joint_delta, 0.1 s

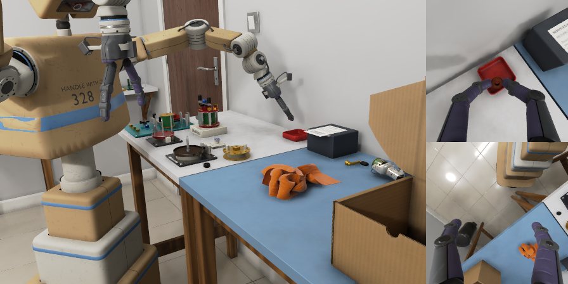R joints 154 27 -123 111 -71 49 77, 335 -234 1083, 0 0 -100, 0 100 0, 126, tips 0 -74 146, 0 74 147. L joints 110 42 -123 71 -52 -4 -132, 601 450 907, 51 15 -85, 28 -96 0, 16, tips 0 17 146, 0 -16 146. Torso joints 443. Base. Camera 769 -939 1236, -31 91 -29, 95 31 -5

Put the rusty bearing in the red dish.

L487491499482510503497485t500487495i500519492 B500500500
